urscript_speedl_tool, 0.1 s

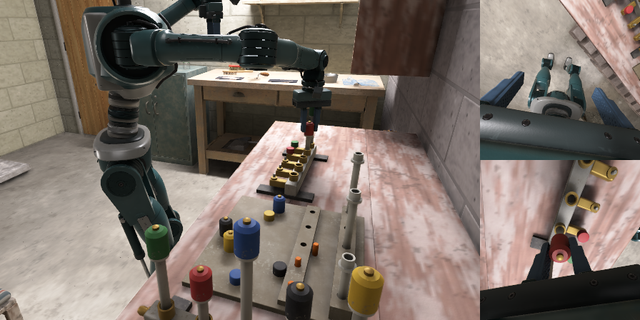R 222 319 982, 0 100 1, -98 1 -19, 29. L -90 69 1169, 0 100 0, 25 0 -97, 110. Base. Camera 458, 0 40 92, 100 0 0

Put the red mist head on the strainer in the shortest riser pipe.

speedl(in_tool([0.000, 0.000, -0.005, 0.00, 0.00, 0.00]), a=5) # right
rq_move(161) # right
speedl(in_tool([0.000, 0.000, 0.000, 0.00, 0.00, 0.00]), a=5) # left
rq_move(0) # left
set_base([0.000, 0.000, 0.00])
